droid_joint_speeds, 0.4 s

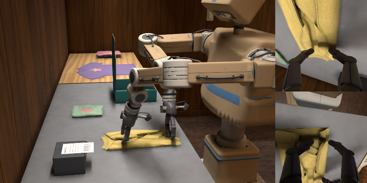R joints 91 13 -109 122 -56 -15 101, 263 -41 31, 0 32 -95, -4 95 32, 41, tips 0 -29 146, 0 28 147. L joints 92 -4 -108 69 -52 0 75, 468 -36 43, 20 -31 -93, 4 95 -31, 40, tips 0 29 146, 0 -28 147. Torso joints 460. Base. Camera 564 1119 628, -13 -94 -32, -99 13 0

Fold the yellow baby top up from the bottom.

[0.09, -0.23, 0.00, -0.11, -0.21, 0.15, 0.22, 0.68, 0.000, 0.000, 0.000, 0.000, 0.000, 0.000, -0.02, 0.02, 0.02, 0.01, 0.04, -0.02, 0.00, 0.69, 0.000, -0.002, 0.001, 0.000, 0.000, 0.000, 0.000, 0.000, 0.000, 0.000]
